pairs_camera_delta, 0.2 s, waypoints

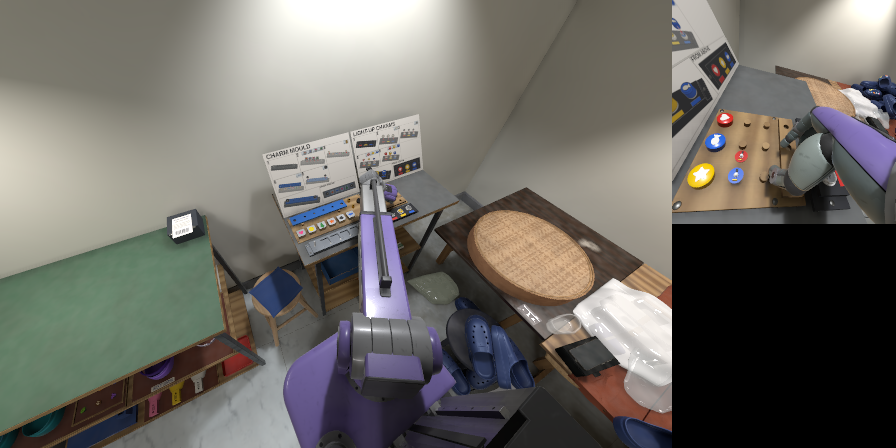R 242 -130 1101, -2 34 94, 100 -5 4, 13, tips 15 25 122, 15 71 122, 7 36 86, -8 31 78, -18 32 70. Base. Head -31 50. Camera 814, 0 -64 -77

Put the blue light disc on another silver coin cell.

position x=-33 y=-23 z=+23 rotation rx=+0.0 ry=-0.4 rz=+0.3 grip=+1 thumb thumb_x=+0 thumb_y=+0 thumb_z=+0 middle middle_x=+0 middle_y=+0 middle_z=-1 ring ring_x=+0 ring_y=+0 ring_z=+0 little little_x=+0 little_y=+0 little_z=+0 | base forward=+0 left=+0 turn_left=+0.0 | head pan=+0.0 tilt=-0.1
